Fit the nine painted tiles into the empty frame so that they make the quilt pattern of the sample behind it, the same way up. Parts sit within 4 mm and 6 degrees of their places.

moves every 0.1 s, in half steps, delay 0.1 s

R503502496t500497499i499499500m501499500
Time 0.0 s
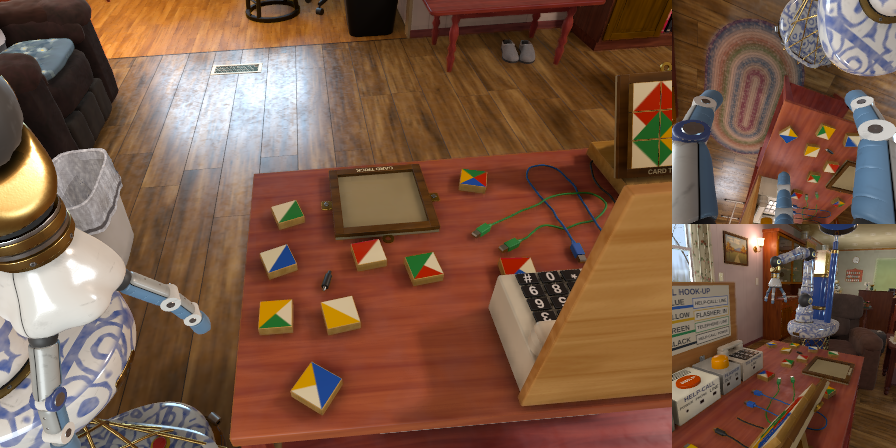C543 R451593311501600499509501600142t500418647i571541647m429541647e378512333

R502502499t500484491i495497501m505497501
Rt500475484i491495503m509495503
Rt500476483i490495502m510495502
Rt500484487i491495502m509495502
Rt500492493i493496501m507496501
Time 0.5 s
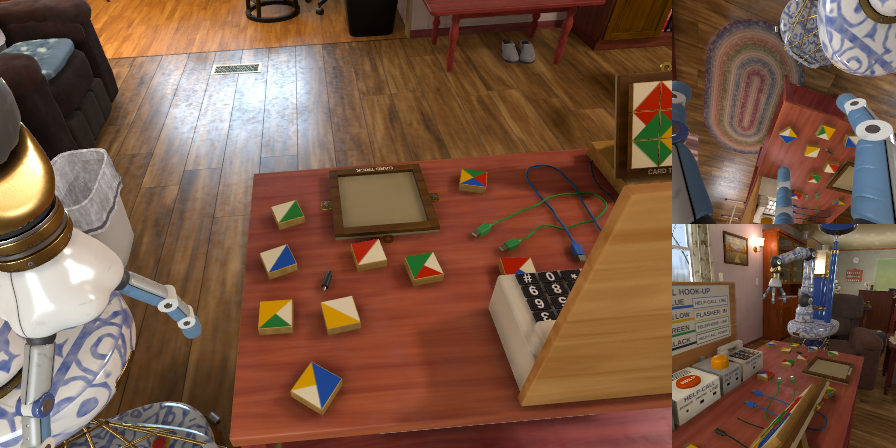C543 R451593311501600499509501600142t500393631i562536649m438536649e377512333

Ri493496500m507496500
Ri494496500m506496500
Ri495497499m505497499
Ri495497499m505497499
Ri495497499m505497499
Ri494497499m506497499
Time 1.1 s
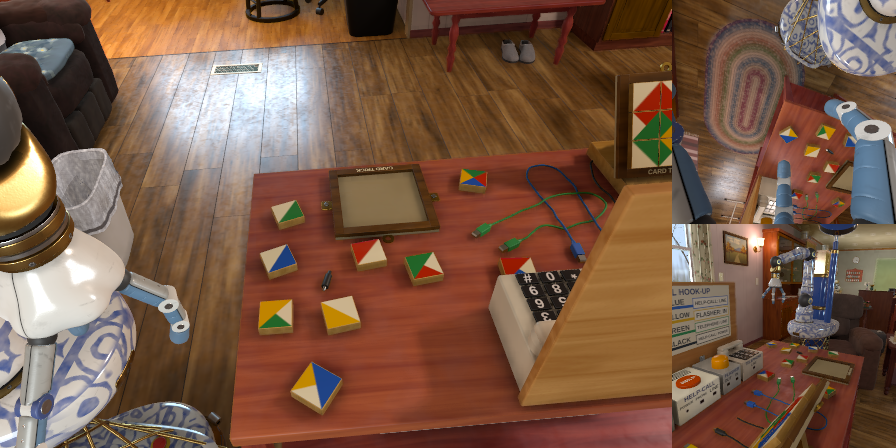C543 R451593311501600499509501600136t500388627i551529649m449529649e378512333

Ri494497498m506497498
Ri495497498m505497498
hold
hold
R504504495
R506506494
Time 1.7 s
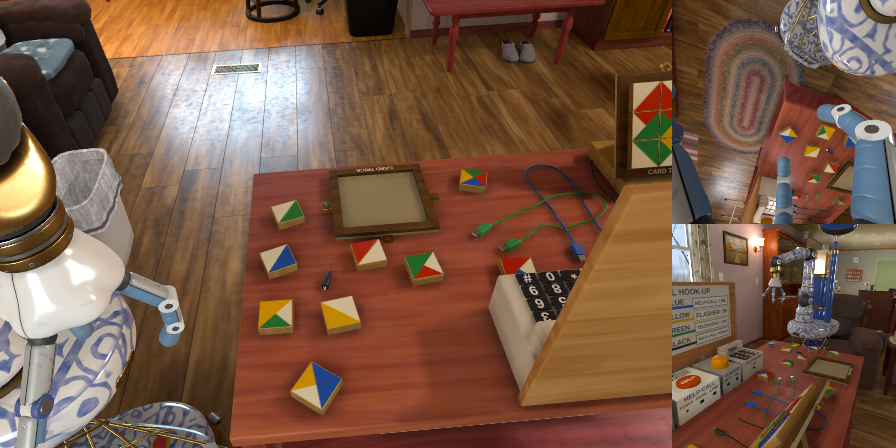C543 R451593311501600499509501600125t500388627i543525646m457525646e378512333

R504504495
hold
hold
hold
R510508497500502500500
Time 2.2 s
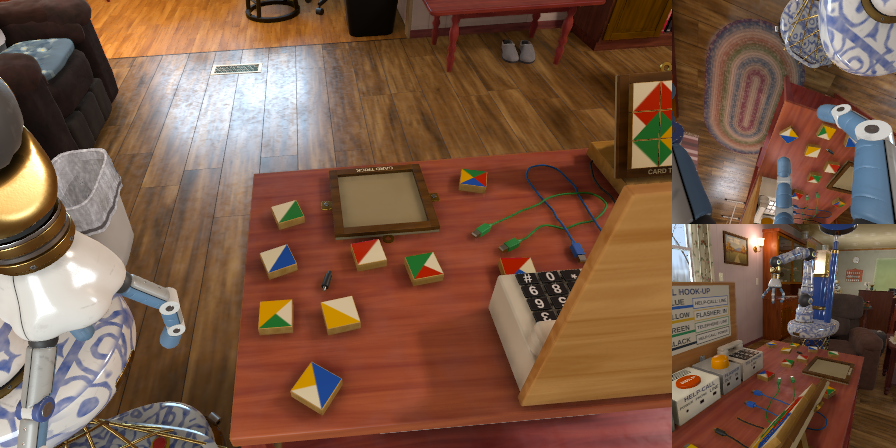C543 R451594311501600499509501600125t500388627i543525646m457525646e378512333

R526520497496506502500
R549538498493514504500
R570560503491520505500
R585580511492522502500
R595596519493524499500
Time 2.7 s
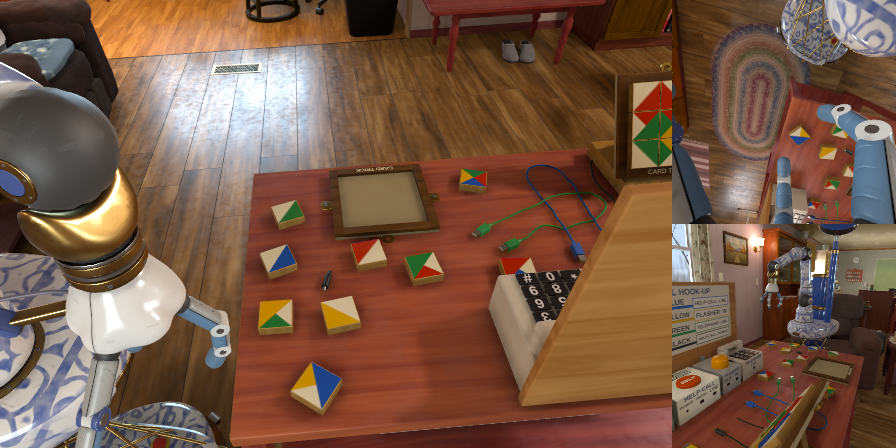C543 R462603311497600494521506598125t500388626i543525646m457525646e389512330

R597610532495528496500e601528477
R591618546502528495500e599536473
R578614556506526494500e589542479
R564604559508524493500e576542488
R548584551510520493500e557534492
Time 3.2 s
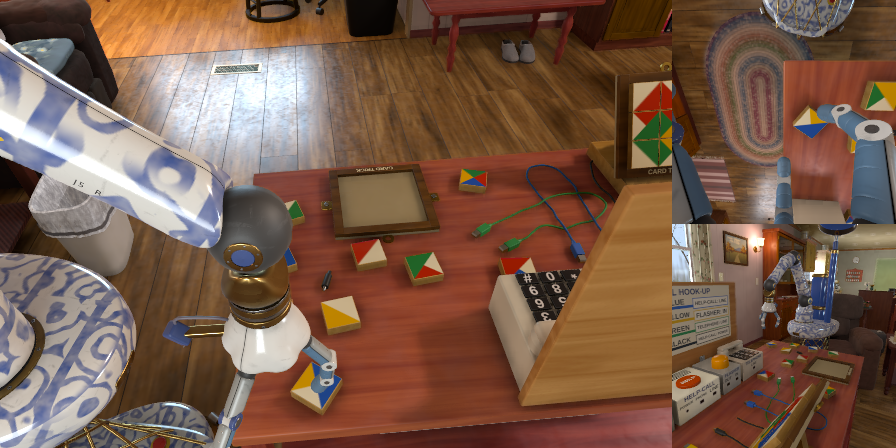C543 R485632323497600495544506590125t500388626i543525646m457525646e420522322

R531558536509514495500e536522499
R515532519505508497500e514508504
R507514508
hold
hold
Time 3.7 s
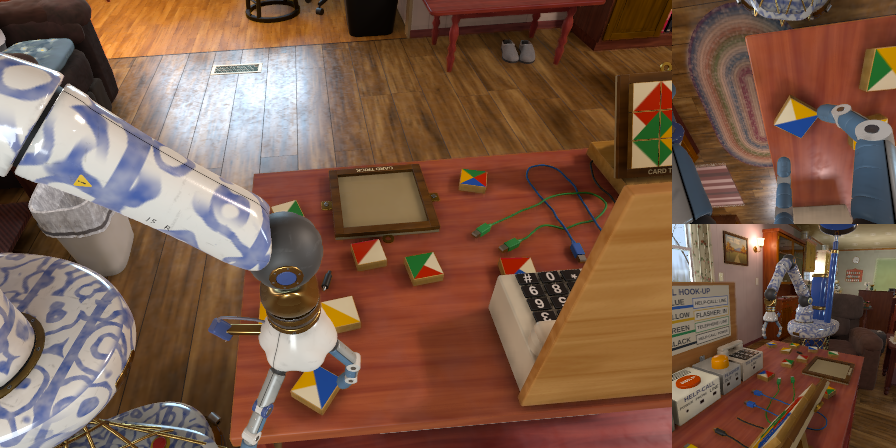C543 R491642330500600500552500586125t500388626i543525646m457525646e430529319

hold
R502520499
R504538500
R504550500
R504552498
R502544499
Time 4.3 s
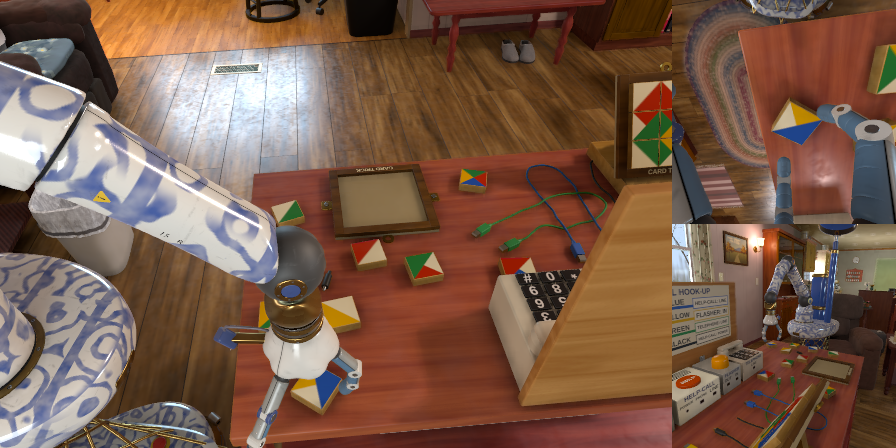C543 R491648331500600500552500586125t500388626i543525646m457525646e433532319

R502530499
R502516499
hold
hold
hold
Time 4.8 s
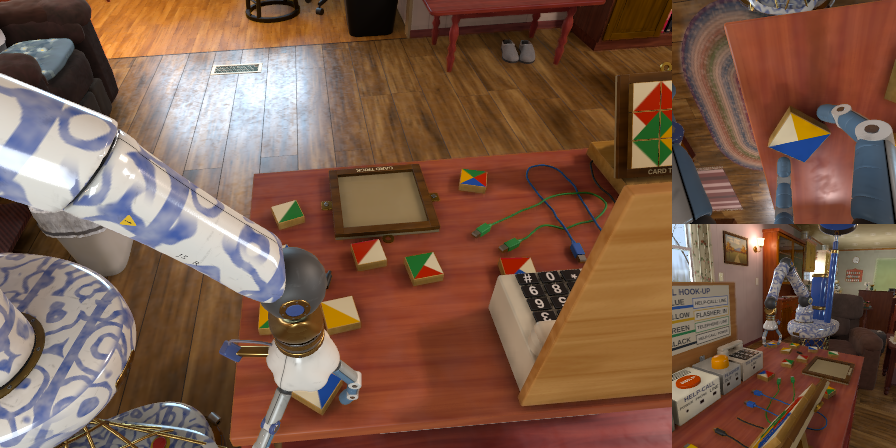C543 R491655331500600500552500586125t500388626i543525646m457525646e437535318

Ri493496501m507496501
hold
Ri493496501m507496501
Ri493496500m507496500
Ri493496500m507496500
Ri493496500m507496500
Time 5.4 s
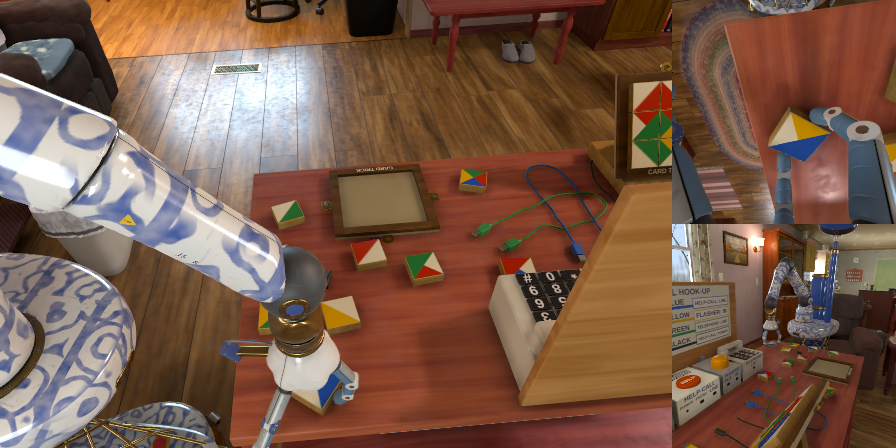C543 R491655331500600500552500586114t500388626i536521647m464521647e437535318

Ri493496500m507496500
Ri492497500m508497500
hold
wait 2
R503492496
R503476496
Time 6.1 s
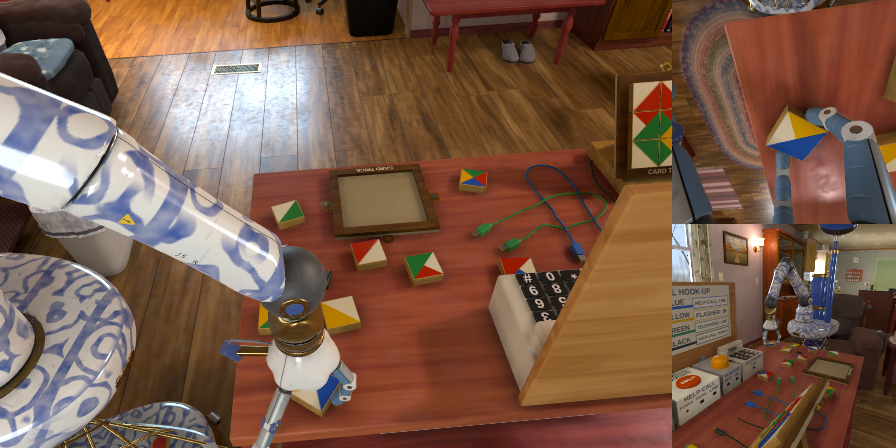C543 R491655331500600500552500586109t500388626i533518649m467517649e437535318

R502454499
R502440504
R504452520500506500500
R510474543500512500500
R513490575501518502500
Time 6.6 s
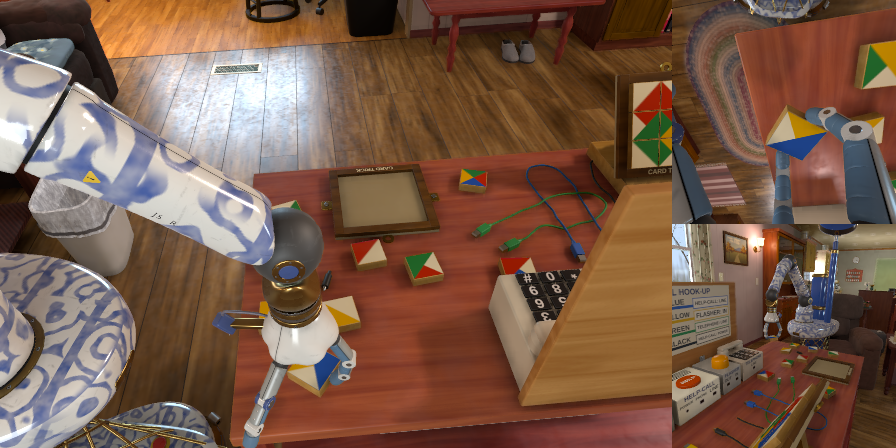C543 R492642334501600500554500584109t500388626i533517649m467517649e431530320

R515500599501524502500
R517504611500528500500
R517504616500530500500
R517502618500530500500
R517502618502530499500
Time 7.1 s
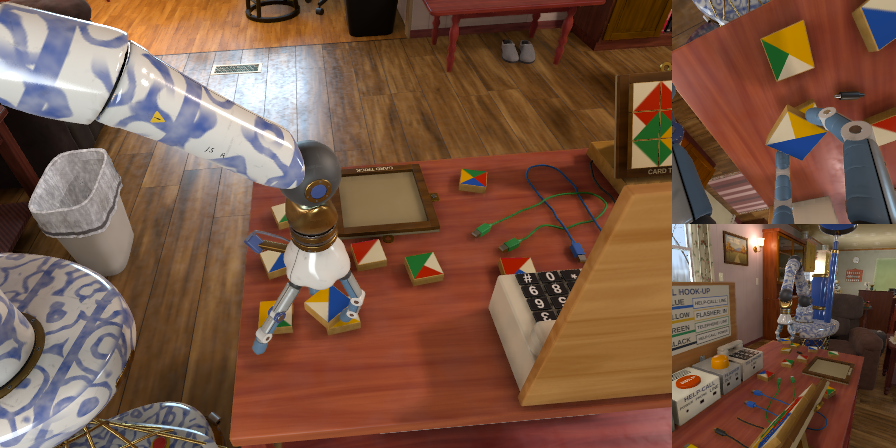C543 R495641362500600499573501568109t500388626i533517649m467517649e435532334

R518504618502530499500
R517504616500528500500
R518502618502528499500
R517502618501530497500
R517504618501530497500
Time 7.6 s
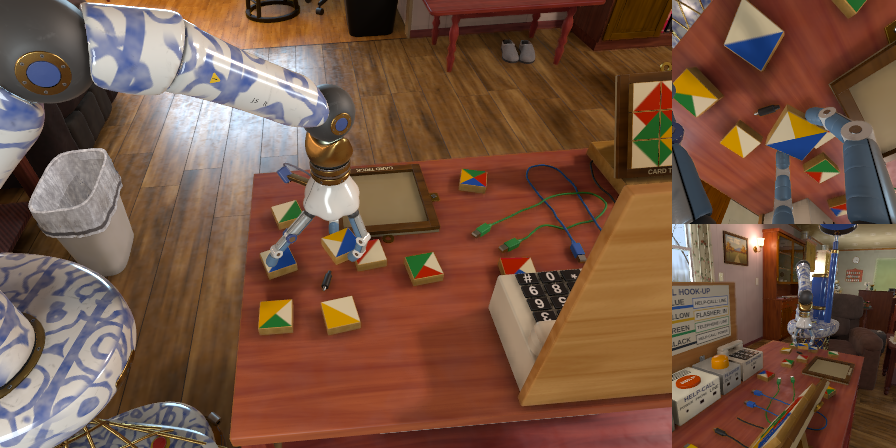C543 R500641395500600500589500546109t500388626i533517649m467517649e440540352

R518504620502530499500
R518506618502530499500
R516512614502528499500
R515520603502524499500
R513524586501522497500
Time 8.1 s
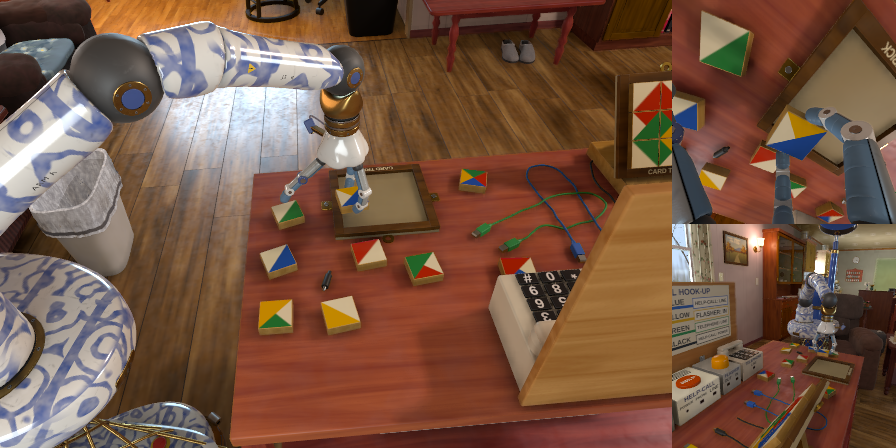C543 R503642424499600500598501522109t500388626i533517649m467517649e444558372

R510520556501514497500
R505514527502506499500
R503508505
hold
hold
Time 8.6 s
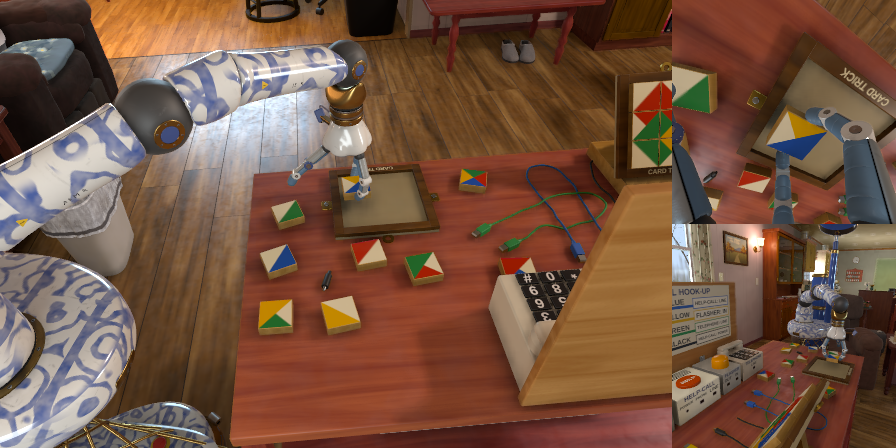C543 R505646438500600500599500511109t500388626i533517649m467517649e445576383

R500502496
R500502496500502500500
R497504495500504500500
R493506492501504502500
R494508494
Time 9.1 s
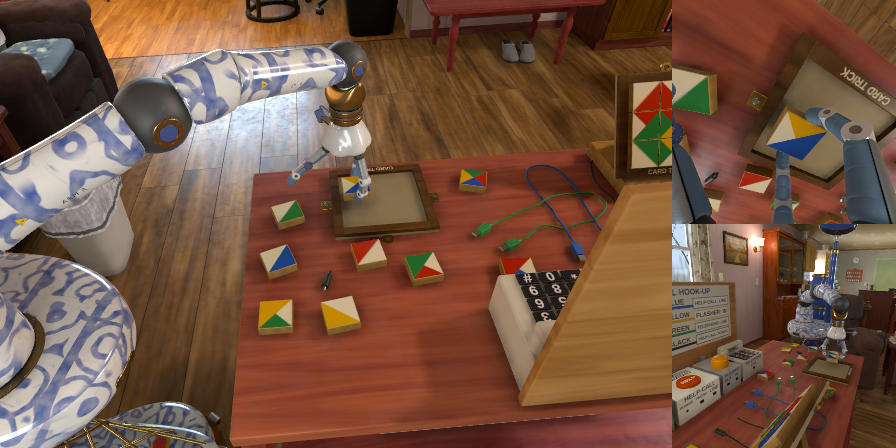C543 R505646438500600500600500509109t500388626i533517649m467517649e445575383

R497512495
R500512496
R500512496
R500512496
R500512496
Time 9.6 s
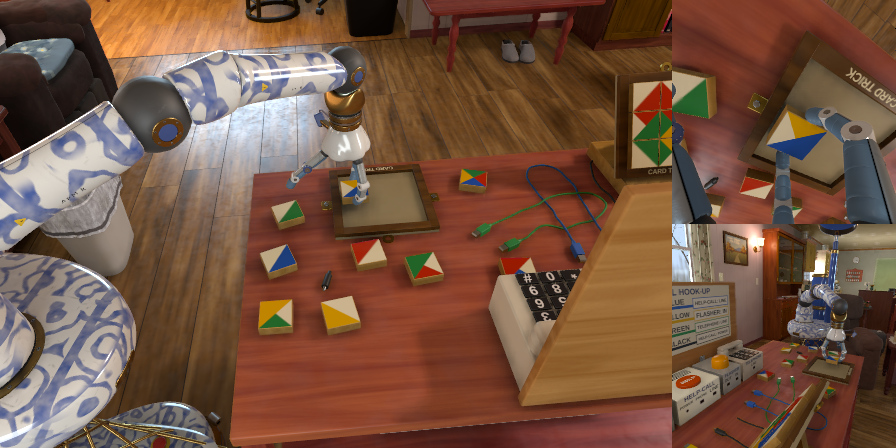C543 R504649438499600500600501509109t500388626i533517649m467517649e445575382

R500512496
R500512496
R498512496
R495510496
R495508496
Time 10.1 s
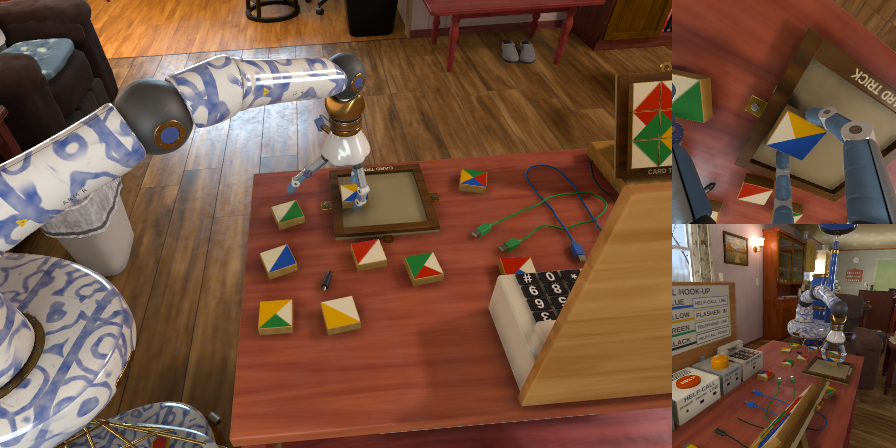C543 R504651438499600500600501509109t500388626i533517649m467517649e445576382

R498508496
R498508496
hold
hold
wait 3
R497502495
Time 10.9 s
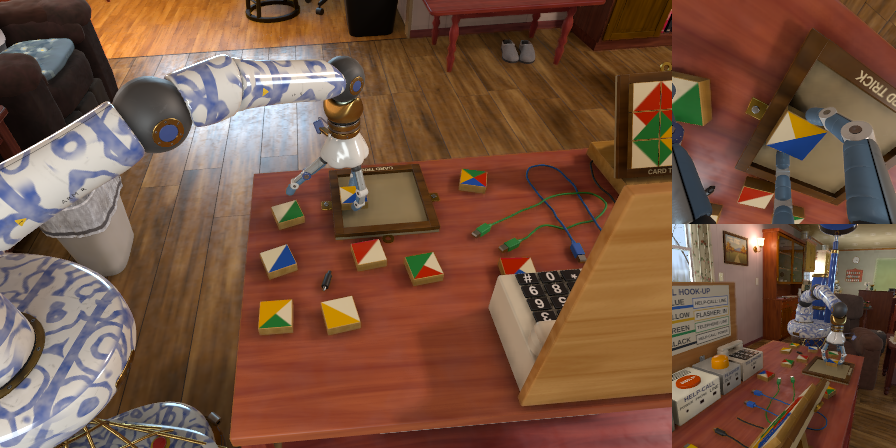C543 R504652438499600500600501509109t500388626i533517649m467517649e445575382

hold
hold
R498502496
hold
Ri509505500m491505500
Ri510506501m490506501
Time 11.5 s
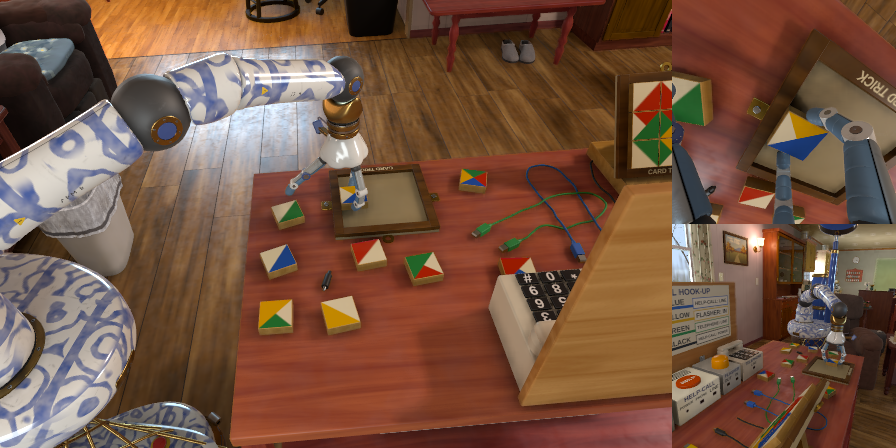C543 R503652438499600500600501509109t500388626i534518649m467518649e445574382

Ri511506501m489506501
Ri508504499m492505499
Ri503502498m497503498
Ri502502498m498502498
Ri499501498m500500498
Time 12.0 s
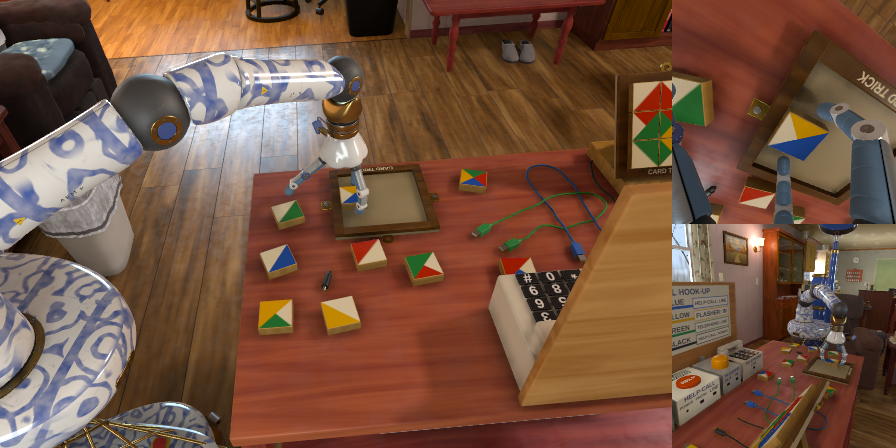C543 R503652438499600500600501509127t500388626i545525648m455526648e445574382

Ri499500499m501500499
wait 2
R500490496
R499476494
R499458485
R499450469500498500500
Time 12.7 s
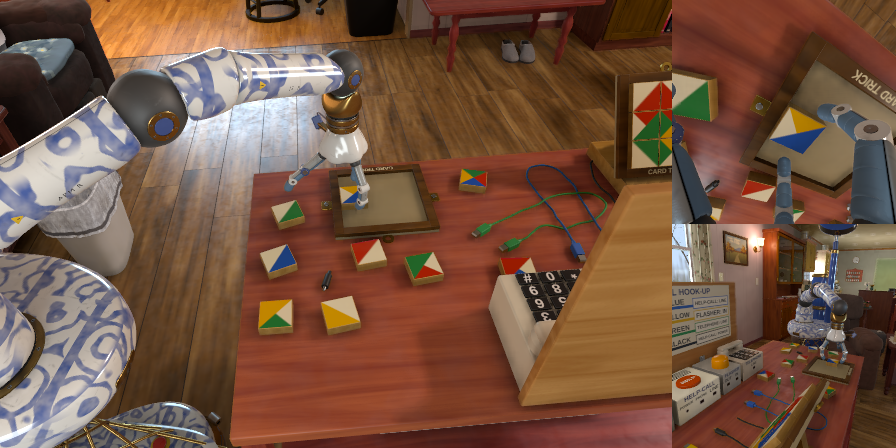C543 R503648437499600500600501509126t500388626i544525647m456526647e445572382

R496460438500496500500
R493482413500496500500
R491494396500494500500
R492500388498494501500
R492502384498494501500
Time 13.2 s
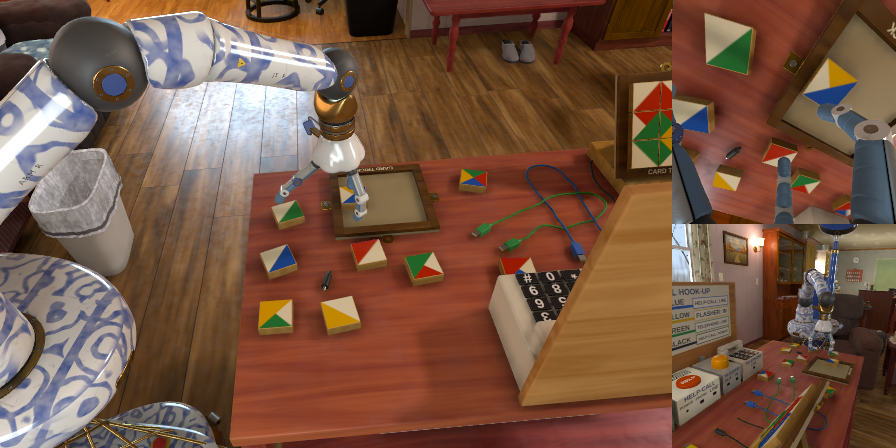C543 R501641418501600500599499513126t500388626i544525647m456526647e442552370

R493502386501492502500
R491502387501492502500
R493502386498494501500
R493506386498494501500
R492512388499492503500
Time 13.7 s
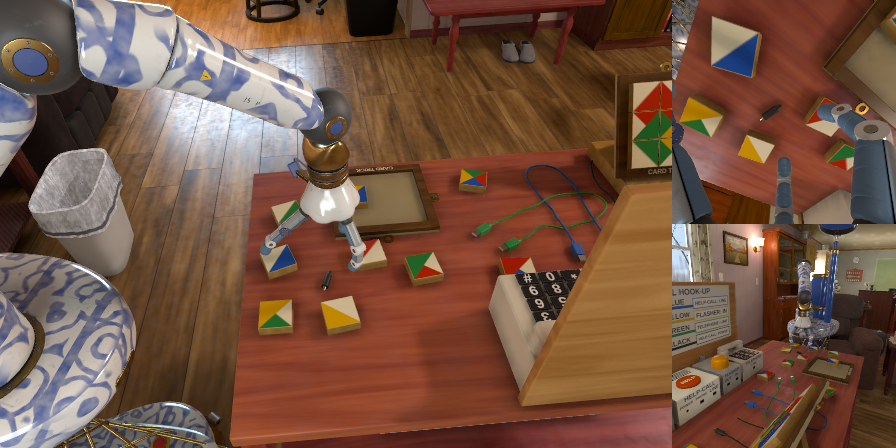C543 R499641387501600500598499519126t500388626i544525647m456526647e438538353

R493520399499494503500
R494524417498496501500
R497520445
R500514470500498500500
R500508488
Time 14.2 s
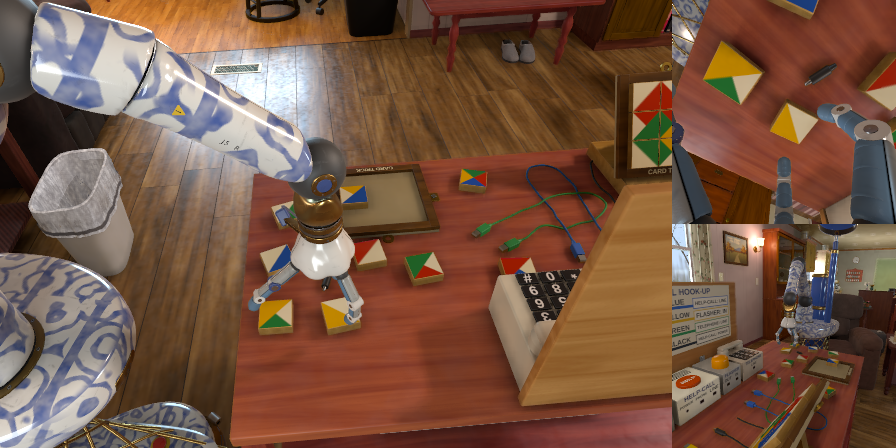C543 R497646366501600500597499524126t500388626i544525647m456526647e437534342

R502504495
hold
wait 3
R504504500
hold
hold
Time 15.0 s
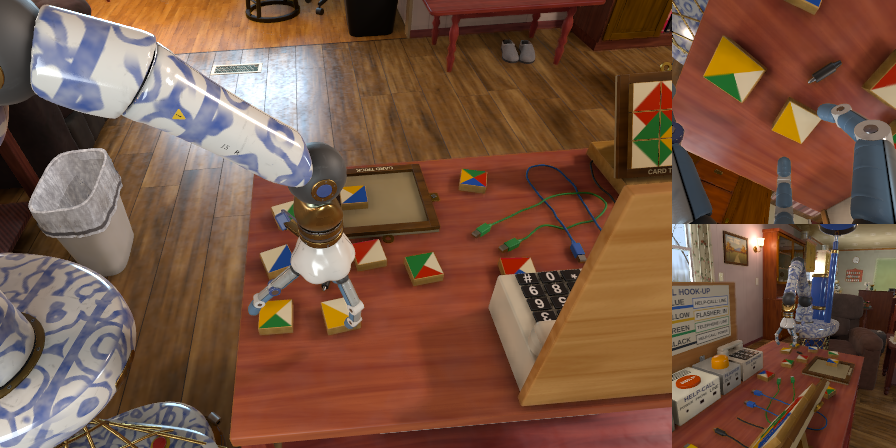C543 R497646365500600500597500524126t500388626i544525647m456526647e437535341

hold
R503514496
R503526496
R502534499
R502534499
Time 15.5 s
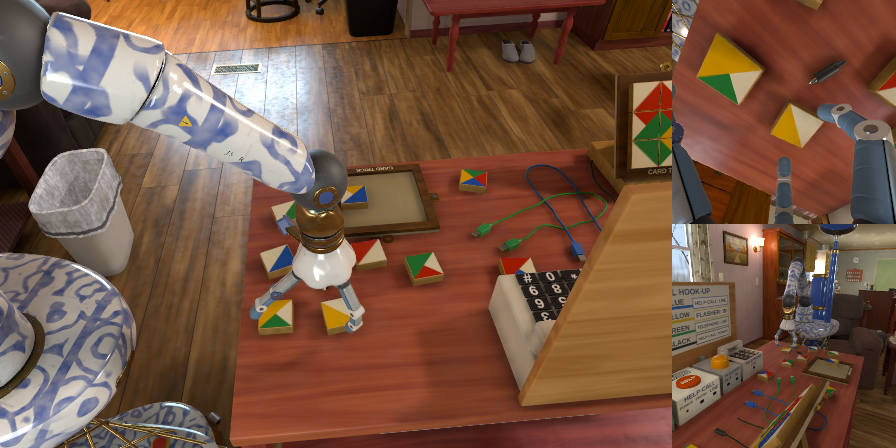C543 R497649365500600500597500524126t500388626i544525647m456526647e439536341

R501530497
R501522497
hold
hold
hold
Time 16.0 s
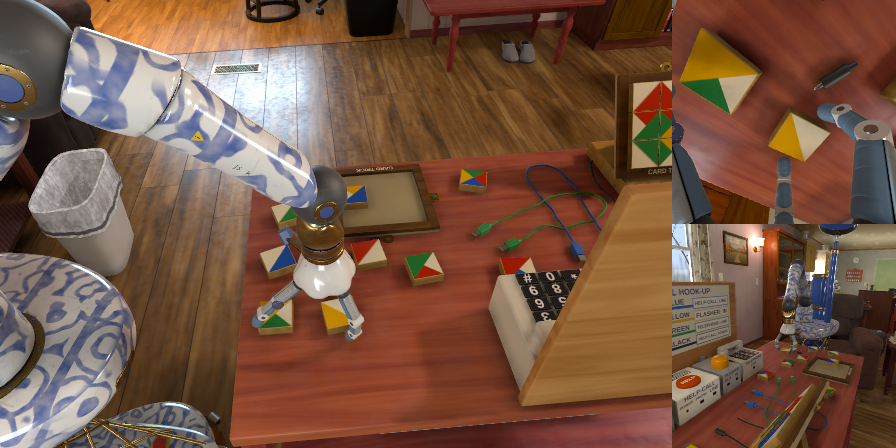C543 R497655365500600500597500524126t500388626i544525647m456526647e441538342

Ri491495500m509495500
Ri492495500m508495500
Ri492496500m508495500
Ri493496500m507496500
Ri493496500m507496500
Ri493496500m507496500
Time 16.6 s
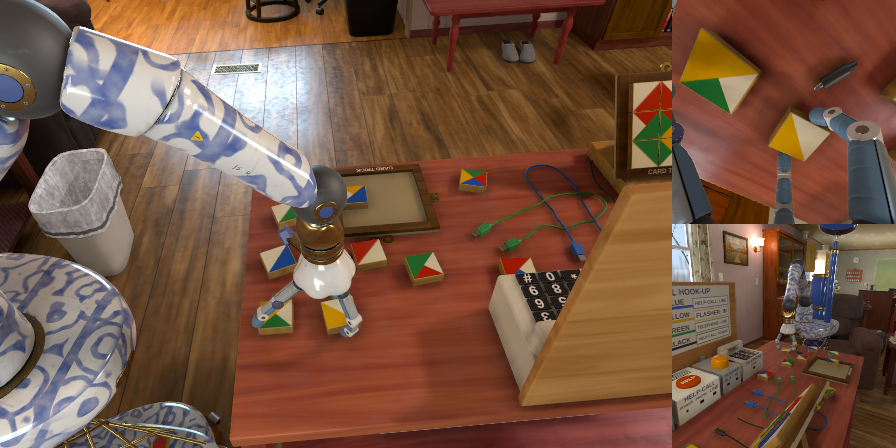C543 R497655365500600500597500524112t500388626i535520647m466520647e441538342

Ri493496500m507496500
Ri492497500m508497500
Ri492498499
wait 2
R503484496
R503460496
